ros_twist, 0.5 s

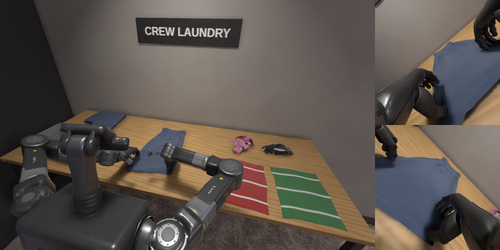R 555 -46 18, 1 1 -100, 97 23 1, 54, tips 15 11 124, 21 80 126, 4 80 125, -12 75 121, -28 77 109. L 537 169 30, 34 -3 -94, -94 8 -34, 60, tips 15 -10 124, 21 -84 125, 4 -84 125, -13 -84 122, -28 -87 109. Base. Camera -153 -319 733, 84 20 -50, 24 -97 2

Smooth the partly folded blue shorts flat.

right_twist: {linear: {x: 0.000, y: 0.000, z: 0.000}, angular: {x: 0.00, y: 0.00, z: 0.00}}
right_gripper: {position: 0.052}
right_thumb: {thumb_x: 0.000, thumb_y: 0.000, thumb_z: 0.000}
right_index: {index_x: 0.000, index_y: 0.000, index_z: 0.000}
right_middle: {middle_x: 0.000, middle_y: -0.003, middle_z: 0.000}
right_ring: {ring_x: -0.002, ring_y: -0.002, ring_z: 0.000}
right_little: {little_x: 0.000, little_y: -0.003, little_z: 0.000}
left_twist: {linear: {x: -0.004, y: 0.041, z: -0.001}, angular: {x: 0.00, y: 0.00, z: 0.00}}
left_gripper: {position: 0.065}
left_thumb: {thumb_x: 0.000, thumb_y: 0.000, thumb_z: 0.000}
left_index: {index_x: 0.000, index_y: 0.000, index_z: 0.000}
left_middle: {middle_x: 0.000, middle_y: 0.000, middle_z: 0.000}
left_ring: {ring_x: 0.000, ring_y: 0.000, ring_z: 0.000}
left_little: {little_x: 0.000, little_y: 0.000, little_z: 0.000}
cmd_vel: {linear: {x: 0.000, y: 0.000}, angular: {z: 0.000}}
